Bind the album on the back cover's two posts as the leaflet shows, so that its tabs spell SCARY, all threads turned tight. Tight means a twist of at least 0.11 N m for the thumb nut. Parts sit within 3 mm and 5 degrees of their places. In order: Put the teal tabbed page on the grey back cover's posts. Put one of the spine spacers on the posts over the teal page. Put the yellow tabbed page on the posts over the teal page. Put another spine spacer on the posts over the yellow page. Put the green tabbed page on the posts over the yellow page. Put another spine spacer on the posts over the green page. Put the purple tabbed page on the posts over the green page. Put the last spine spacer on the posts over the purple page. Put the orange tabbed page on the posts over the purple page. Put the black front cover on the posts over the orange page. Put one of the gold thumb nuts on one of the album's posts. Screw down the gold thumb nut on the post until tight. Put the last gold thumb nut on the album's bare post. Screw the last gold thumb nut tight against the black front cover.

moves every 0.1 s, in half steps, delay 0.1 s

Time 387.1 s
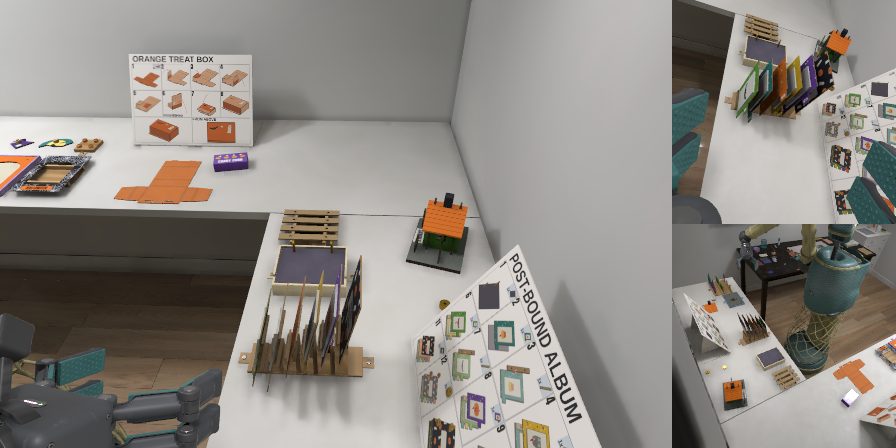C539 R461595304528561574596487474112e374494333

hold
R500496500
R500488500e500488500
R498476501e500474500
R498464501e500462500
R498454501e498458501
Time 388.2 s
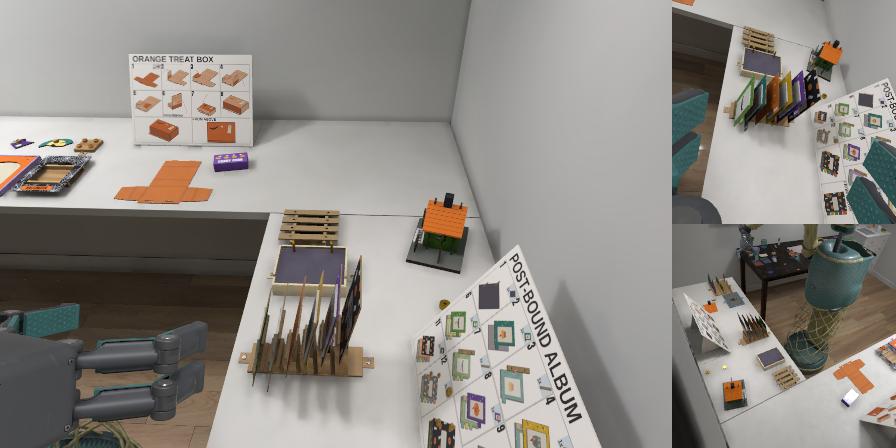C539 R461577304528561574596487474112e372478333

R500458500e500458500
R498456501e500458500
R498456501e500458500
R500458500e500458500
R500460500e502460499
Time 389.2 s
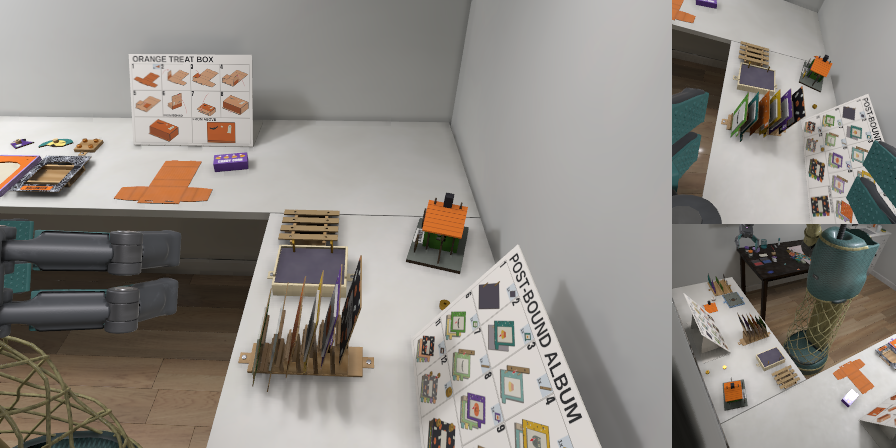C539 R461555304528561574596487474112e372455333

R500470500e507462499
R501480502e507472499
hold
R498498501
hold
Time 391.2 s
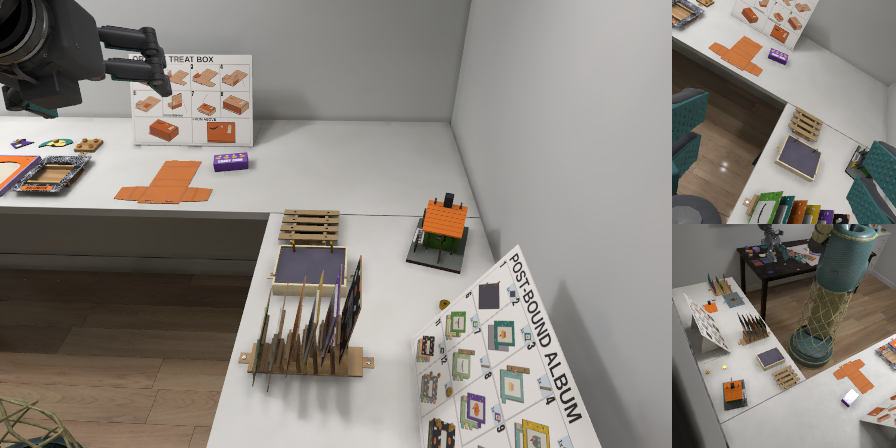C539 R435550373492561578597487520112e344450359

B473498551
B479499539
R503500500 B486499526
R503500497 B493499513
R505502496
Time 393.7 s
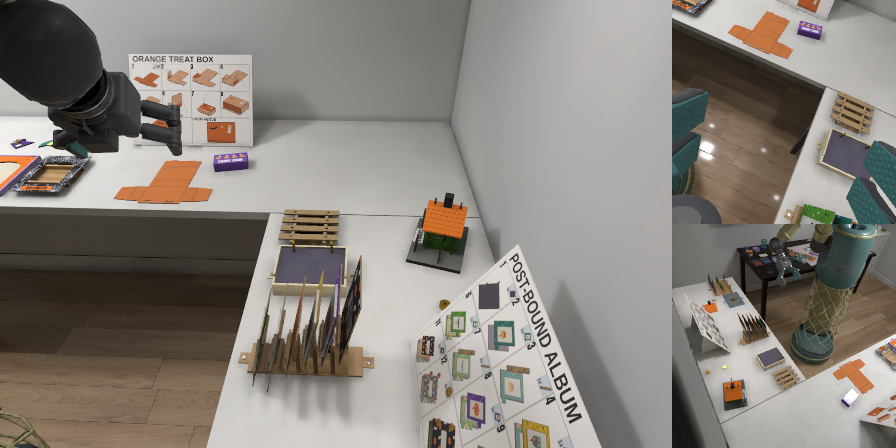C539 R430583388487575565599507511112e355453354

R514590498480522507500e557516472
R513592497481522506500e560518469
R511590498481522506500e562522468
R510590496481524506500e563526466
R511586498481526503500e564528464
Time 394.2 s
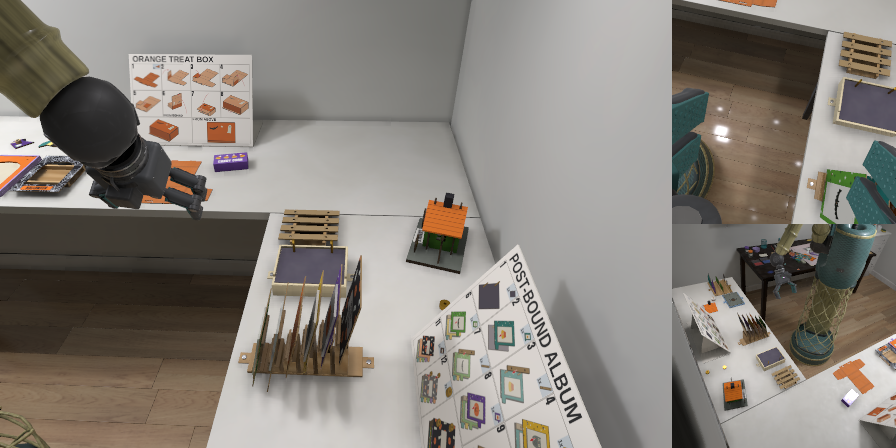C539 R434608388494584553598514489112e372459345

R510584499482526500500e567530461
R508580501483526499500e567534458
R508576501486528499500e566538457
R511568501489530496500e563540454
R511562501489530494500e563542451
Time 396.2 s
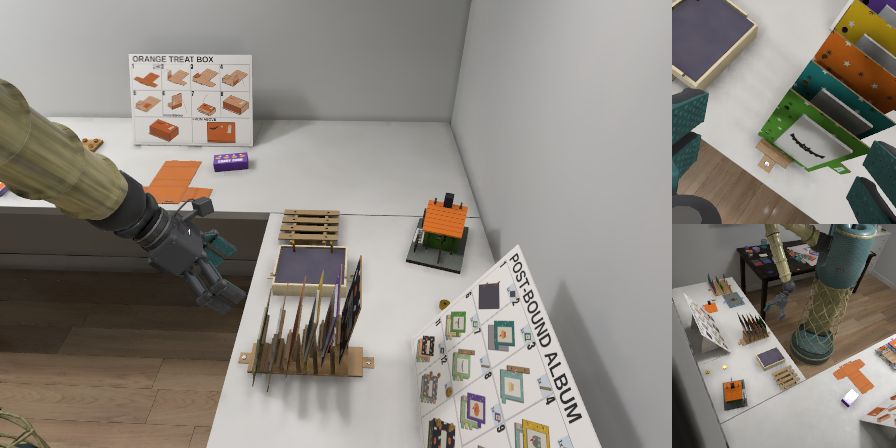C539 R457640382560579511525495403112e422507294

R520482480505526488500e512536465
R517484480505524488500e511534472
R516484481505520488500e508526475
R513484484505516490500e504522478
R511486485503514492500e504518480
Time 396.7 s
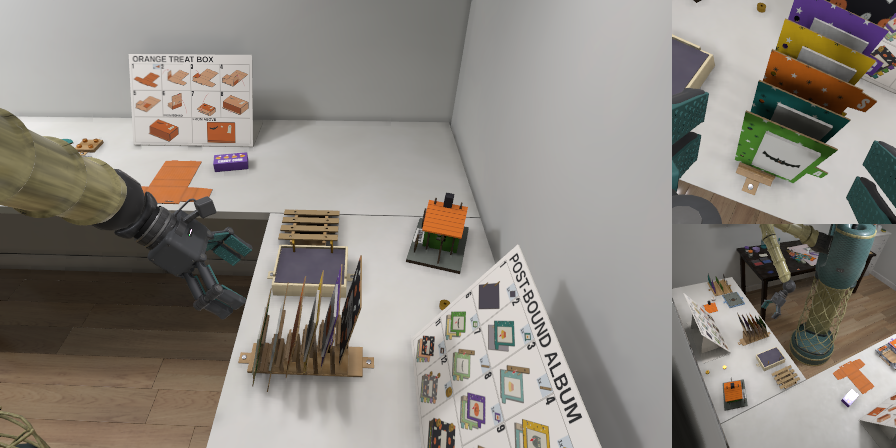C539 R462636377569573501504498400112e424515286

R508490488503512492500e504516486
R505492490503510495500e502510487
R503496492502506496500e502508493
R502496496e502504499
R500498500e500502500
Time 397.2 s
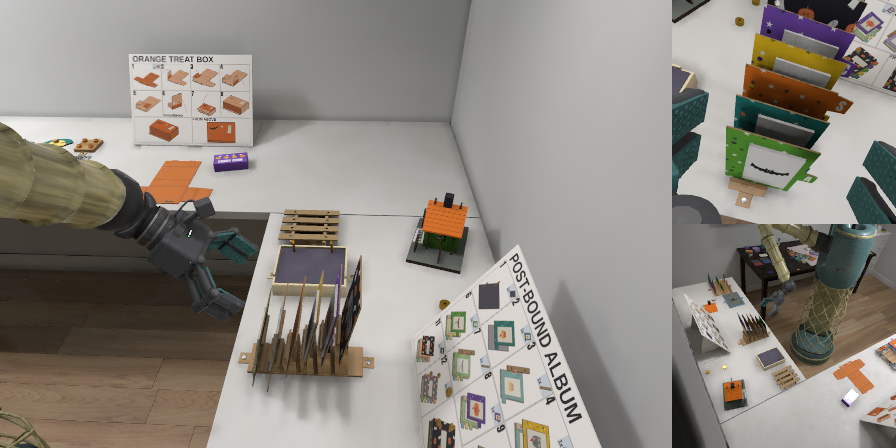C539 R463634374572569498496501400112e424517283

Re500502503
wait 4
R498498501
hold
hold
R501506502500502487500
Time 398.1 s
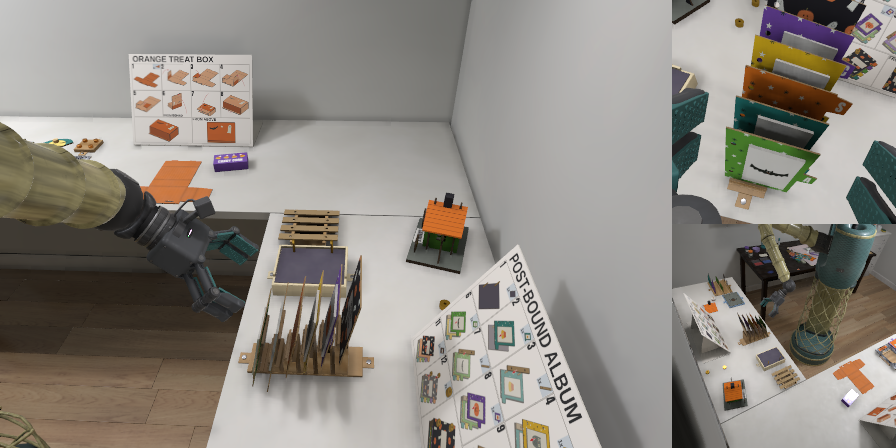C539 R463634374572569498496500400112e424517283

R506512500499502474500
R507516502499502469500
R510518502499500469500
R508518501498500467500
R510518499498502467500
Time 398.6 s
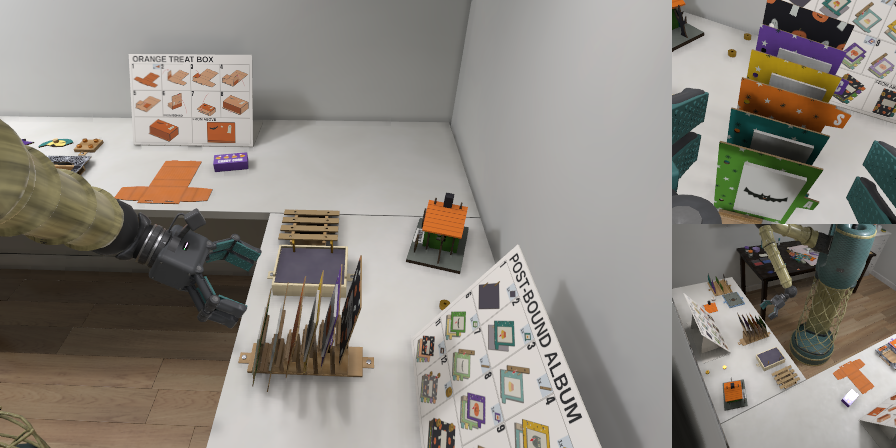C539 R466638374587548496495501400112e429523295

R513520502498500467500
R517524501498500467500
R527528501499500472500
R537528500500500476500
R534520497500500484500
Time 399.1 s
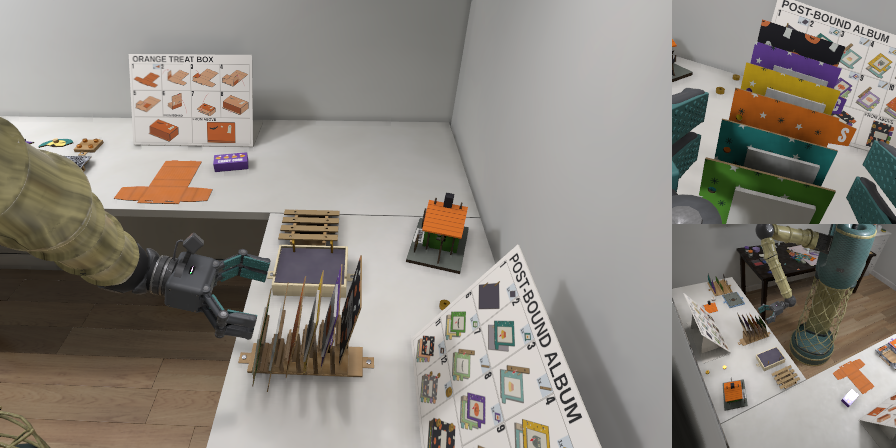C539 R472645374597523495495501400112e433534308

R524510498
R513502500
hold
hold
hold
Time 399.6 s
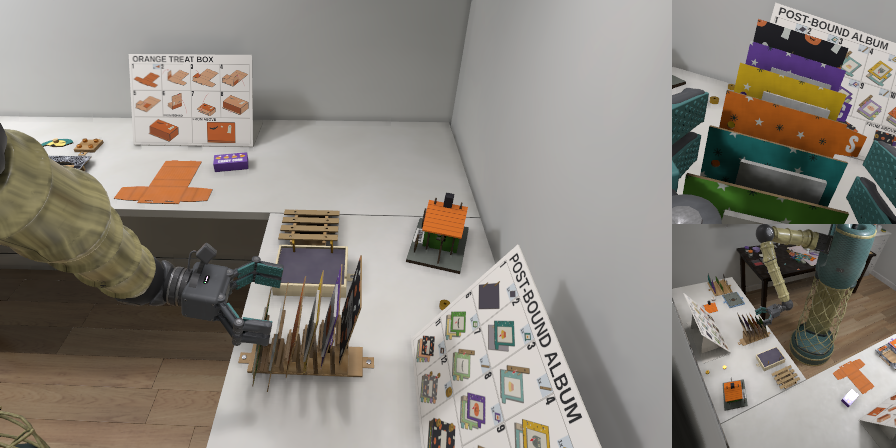C539 R476647374598521495495501400112e433536309

R504498502
R507498502
R508498501
R508500501
R508500501e500500506
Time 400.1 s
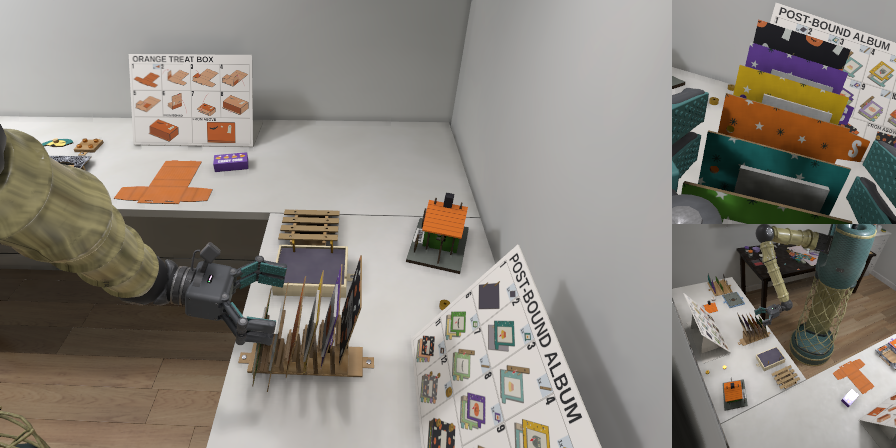C539 R478647374598521495495501400112e433536309

R508502501e500498506
R508500501
R506500500
R503500500
hold
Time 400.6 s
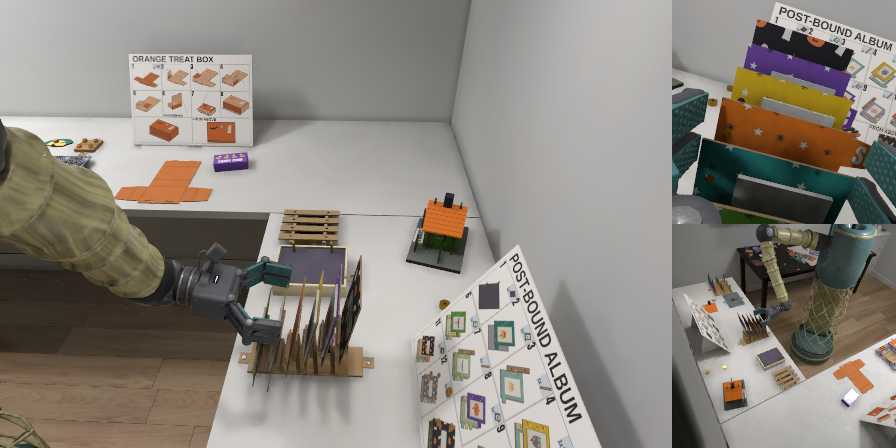C539 R480647374598521495495501400112e433536310

hold
R498498501502500499491
hold
R500500500
R500500500
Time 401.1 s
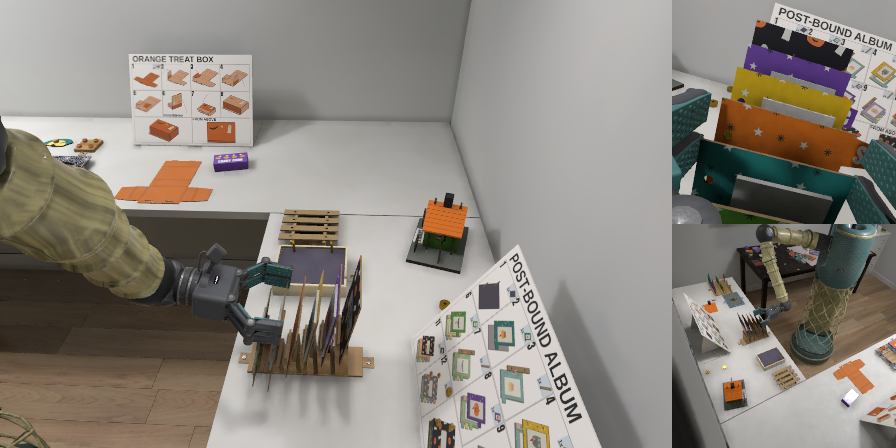C539 R480647374598521495495502400109e433536309

hold
hold
R498500501500500500490
hold
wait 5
R506466500
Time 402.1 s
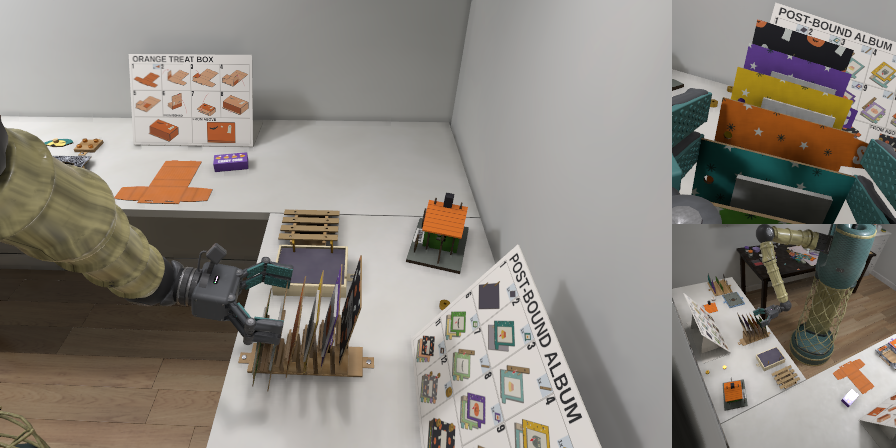C539 R480647374598521495495502400109e433536310

R511430501
R517398504
R518384508e475424458
R521380521e471420470
R523392536498502507500
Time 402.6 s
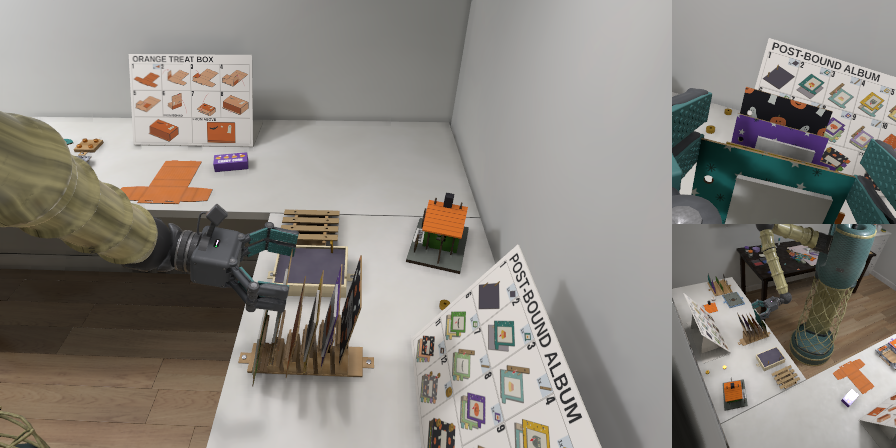C539 R484621376598521496495502400109e428519300

R530432556498504525500
R533472572500504543500
R534510576500502552500
R531536573503500558500
R529550570504502560500
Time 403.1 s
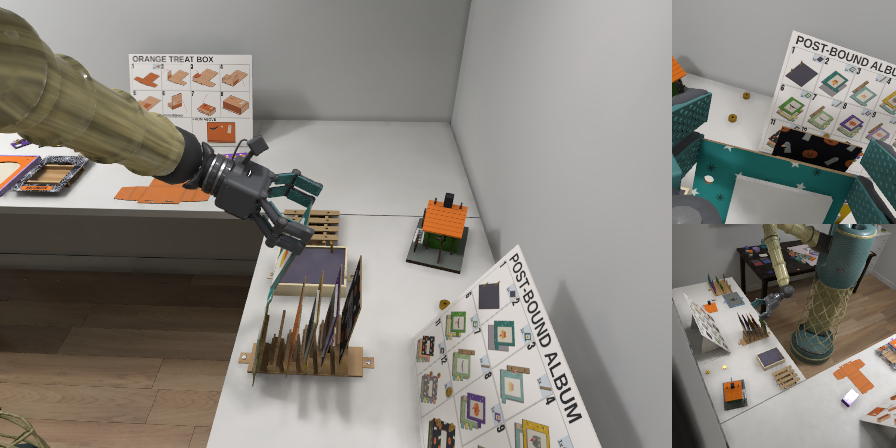C539 R493616394583555492492499400109e425512304

R528556569506502559500
R526564567507500557500
R526572567510500557500
R528580569510500557500
R529586570507498557500
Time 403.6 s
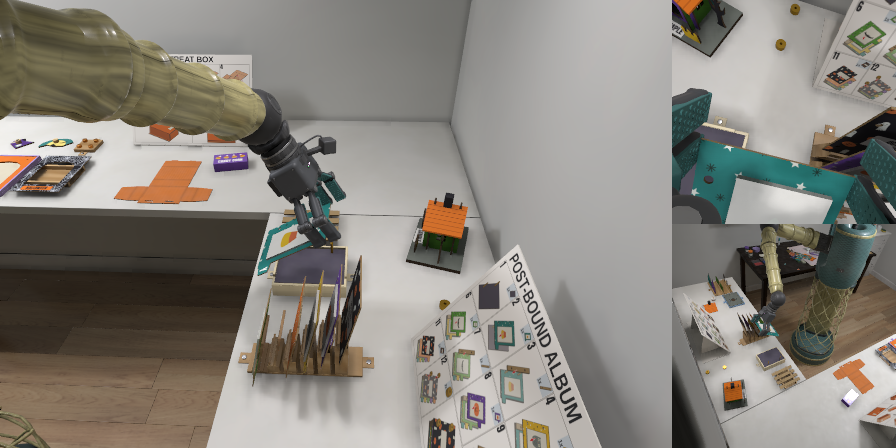C539 R500633412542591496491500400109e431527317

R525588568506496553500
R521586567504496547500
R517584559503496537500
R513586552504498529500
R507580536502498517500
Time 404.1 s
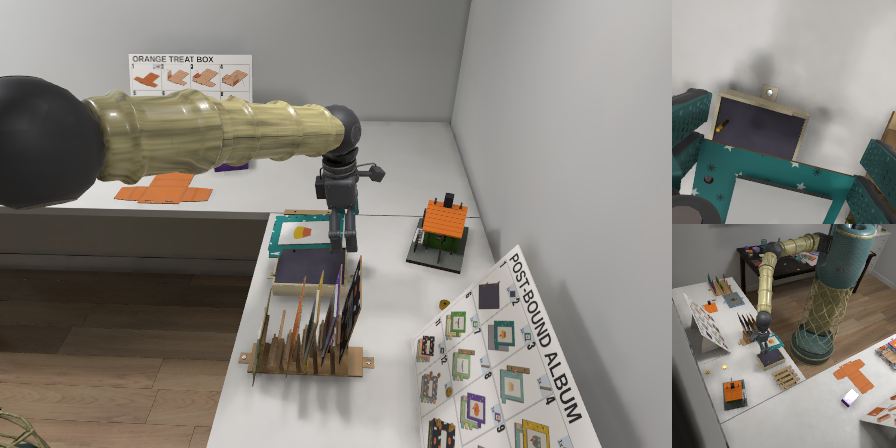C539 R507656430503600501494502400109e433558341

R501572520500500506500
R498552507
R497534500
R499518498
hold
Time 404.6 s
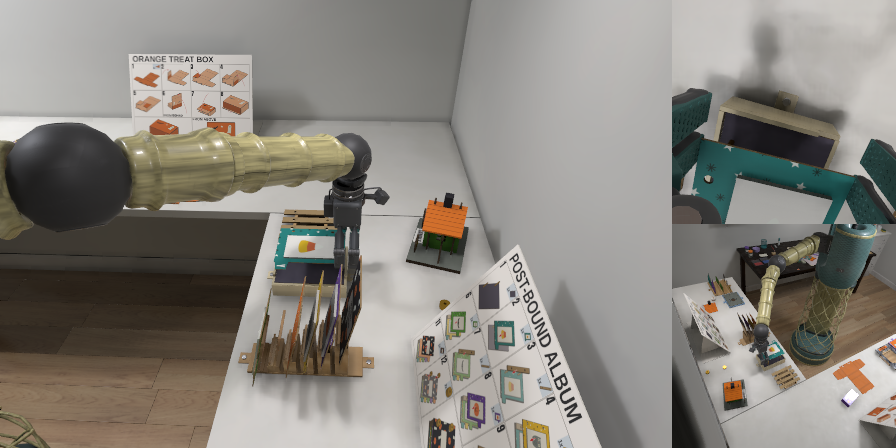C539 R507668432500600502494502400109e431569348

hold
hold
hold
R498502501498500501500
R496504501496500501500
R494508502
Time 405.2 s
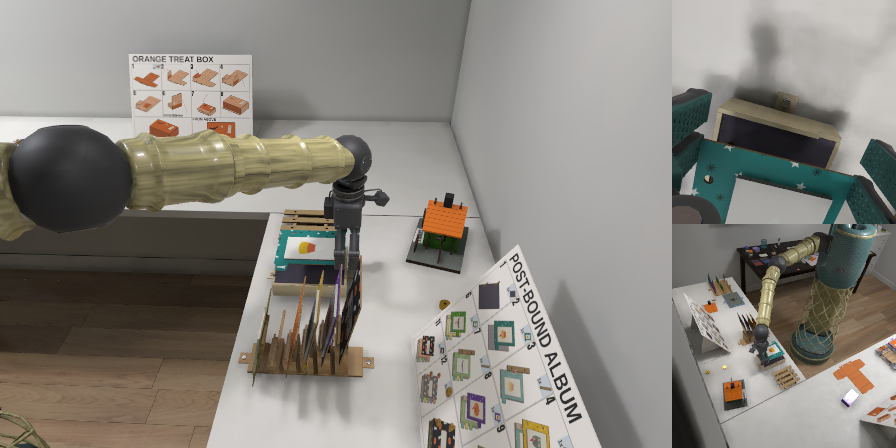C539 R507669433499600500494500400109e431570349

R496510501
R497510500
R500510500
R500510500
R500510500
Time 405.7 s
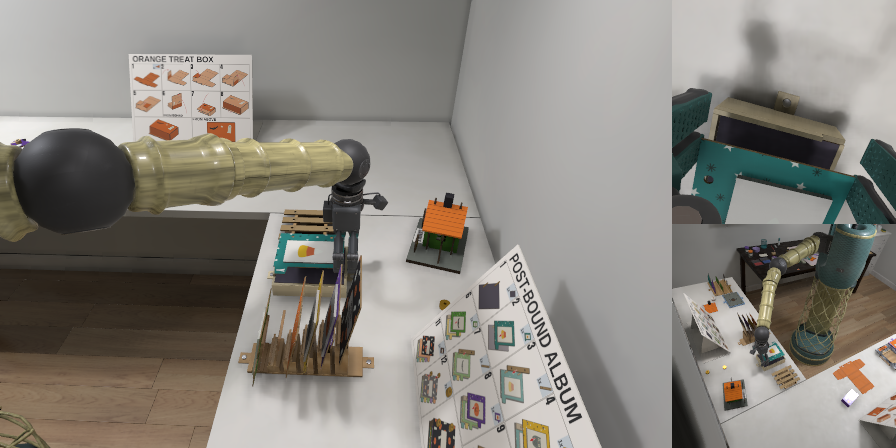C539 R506672433499600499494499400109e430572350

R498508501
R498506501
R498506501
R498508501
R497508500
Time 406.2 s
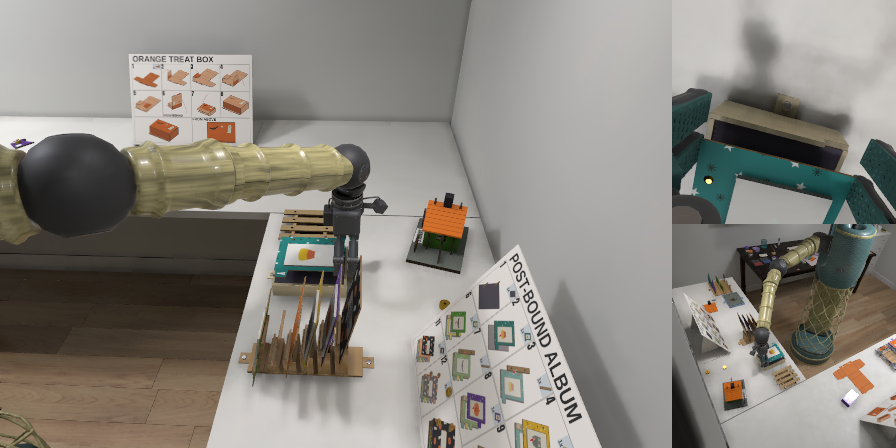C539 R506675433500600500494499400109e430574351

R497508500
hold
R498504501
R500502500
R500504500
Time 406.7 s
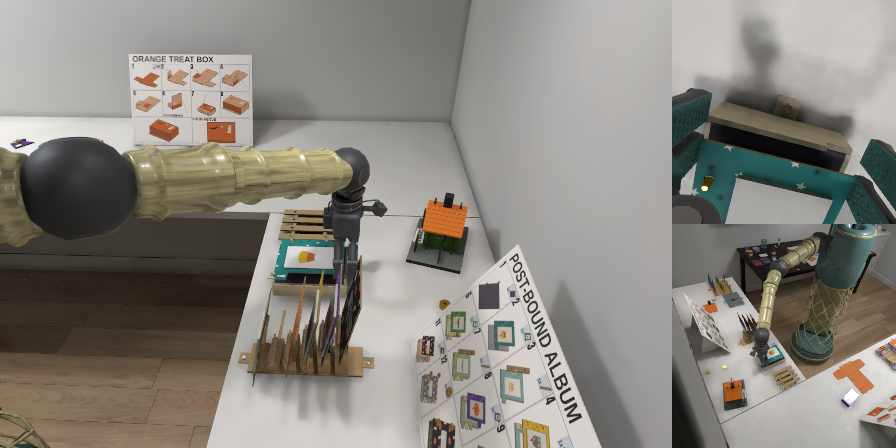C539 R506676433500600499494499400109e430575351

R500504500
R498508501
R498508501
R497510500
R499510498
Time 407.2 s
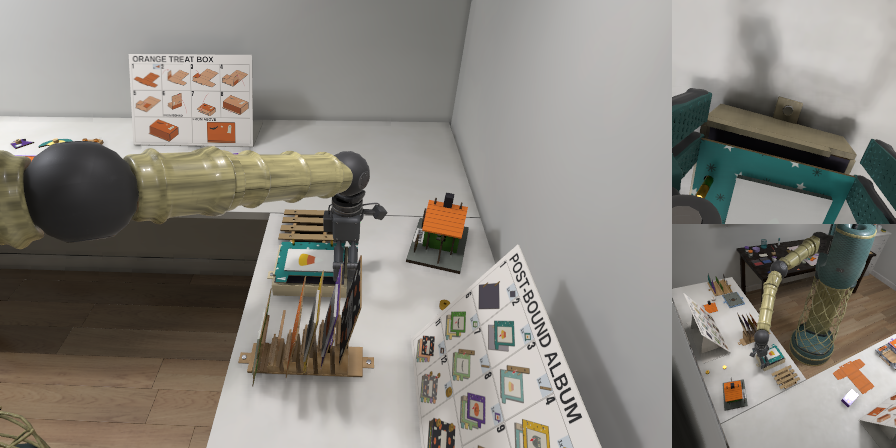C539 R506679433500600499494499400109e429576352

R500510500
R498506501
hold
hold
R499498498500500500510
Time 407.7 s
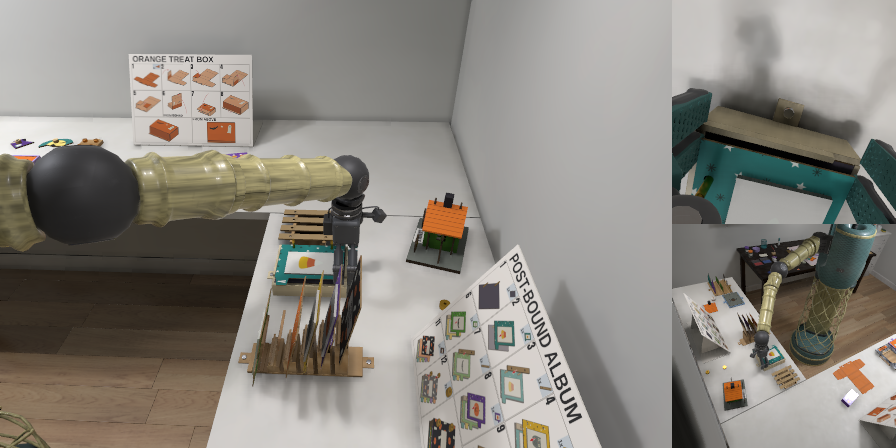C539 R506680433500600499494499400109e429578353

hold
R500500500
hold
hold
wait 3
R500462503499500498460
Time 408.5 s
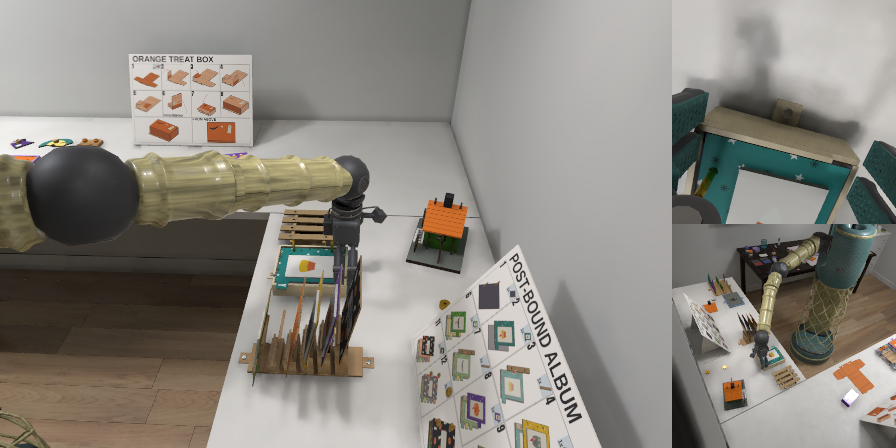C539 R506680432500600499494499400112e429578352

R495426510499500496460
R475412532498500486460
R450430559495500476460
R436462579496500464460
R431494589497498457469
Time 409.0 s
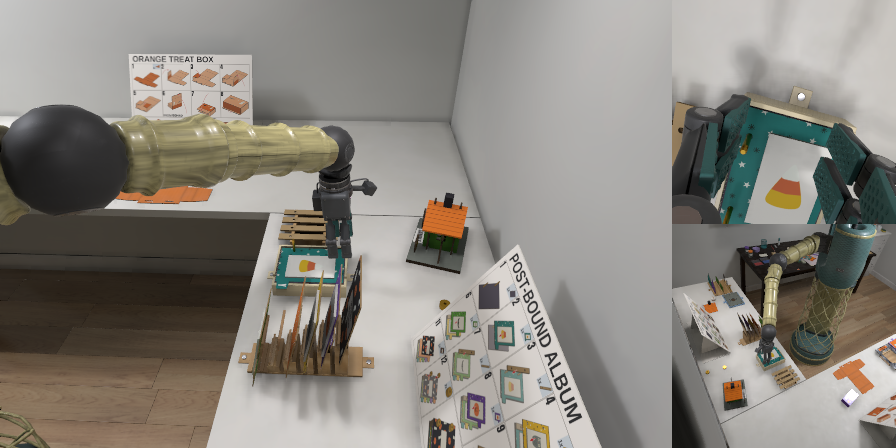C539 R500664441513599497493498400043e429558353

R434514586502498456500
R445522577503498458500
R459536559502498469500
R473546545501498480500
R490542525501500489500
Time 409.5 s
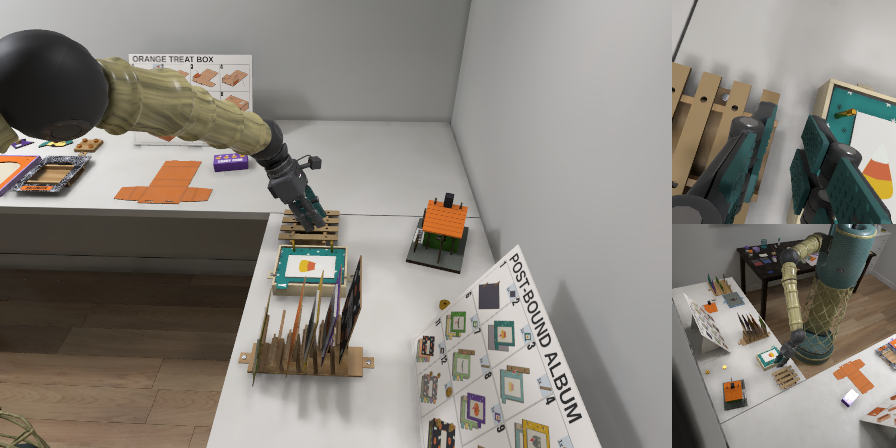C539 R485670461546589498495501400024e421553371

R495528512
R498512504
hold
hold
hold
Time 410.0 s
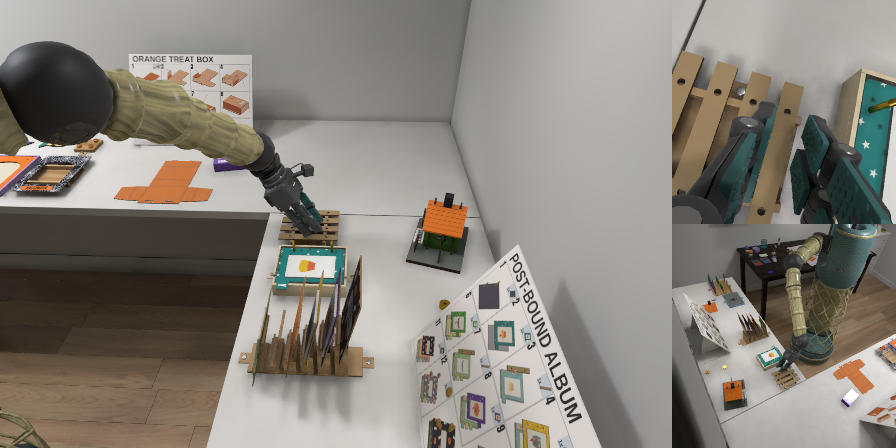C539 R485676464549587498495501400024e420556373

R500504500
R500508500
R500510500
R502510499
R502510499
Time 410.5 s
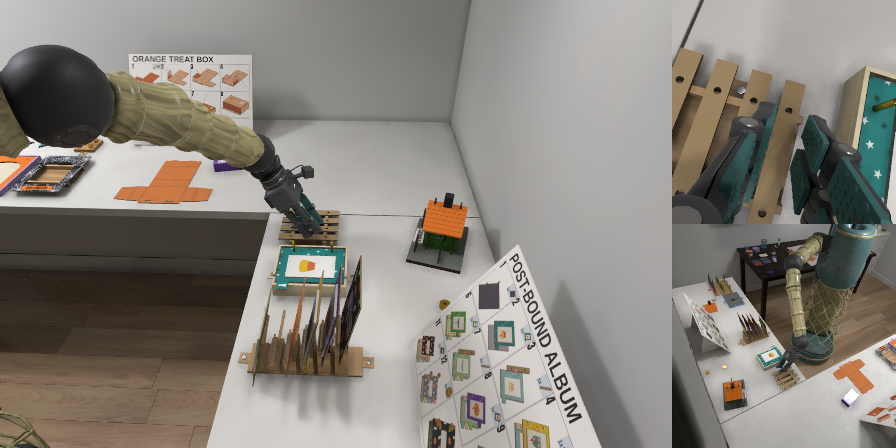C539 R485677464549587498495501400024e420558374

R500510500
R500510500
R499510498
R499508498
R498508501
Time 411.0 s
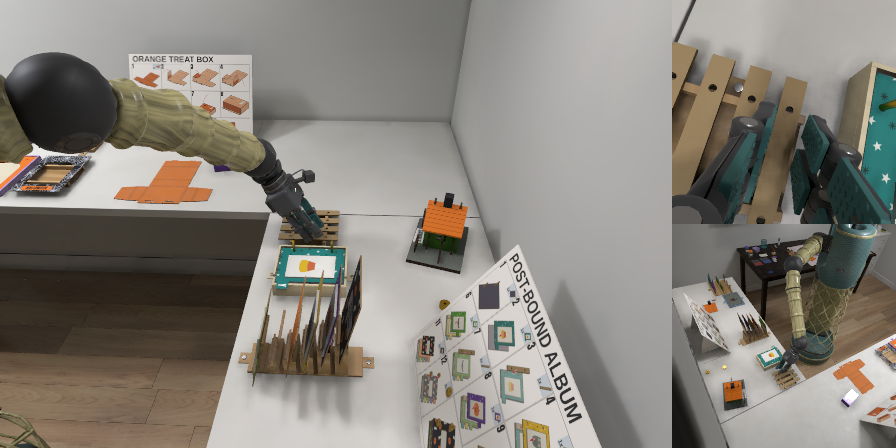C539 R485680464549587498495501400024e420560374

hold
R500502500
R500498500500500500489
hold
hold
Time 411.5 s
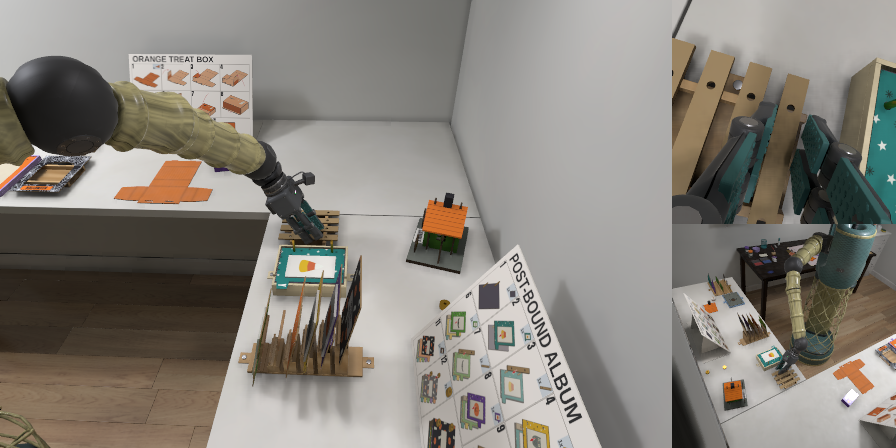C539 R485681464549587498495501400020e420561375

R500500500
hold
hold
R499462498500500500490
R501426492
R510416462
